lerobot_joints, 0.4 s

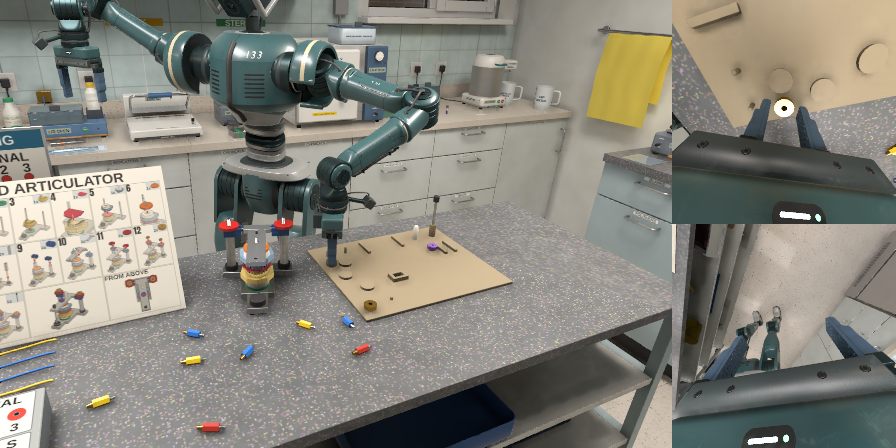R joints -23 123 37 114 -58 86 -140, 375 -301 341, 0 0 -100, 0 -100 0, 110. L joints 52 79 -76 107 -104 71 141, 364 413 37, -2 0 -100, 93 38 -1, 37. Torso joints 502. Base. Camera 1299 813 600, -83 -35 -43, -40 92 3
{"right_j1.pos": -22.8, "right_j2.pos": 123.4, "right_j3.pos": 37.3, "right_j4.pos": 113.9, "right_j5.pos": -58.0, "right_j6.pos": 86.4, "right_j7.pos": -139.9, "right_grip.pos": 100, "left_j1.pos": 51.7, "left_j2.pos": 79.4, "left_j3.pos": -75.6, "left_j4.pos": 106.6, "left_j5.pos": -103.5, "left_j6.pos": 70.6, "left_j7.pos": 140.9, "left_grip.pos": 34, "t1.pos": 502.0, "forward.pos": 0.0, "left.pos": 0.0, "turn_left.pos": 0.0}

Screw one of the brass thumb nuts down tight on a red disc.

{"right_j1.pos": -22.8, "right_j2.pos": 123.4, "right_j3.pos": 37.3, "right_j4.pos": 113.9, "right_j5.pos": -58.0, "right_j6.pos": 86.4, "right_j7.pos": -139.9, "right_grip.pos": 100, "left_j1.pos": 50.6, "left_j2.pos": 78.2, "left_j3.pos": -76.3, "left_j4.pos": 105.3, "left_j5.pos": -104.7, "left_j6.pos": 69.3, "left_j7.pos": 140.2, "left_grip.pos": 34, "t1.pos": 502.1, "forward.pos": 0.0, "left.pos": 0.0, "turn_left.pos": 0.0}
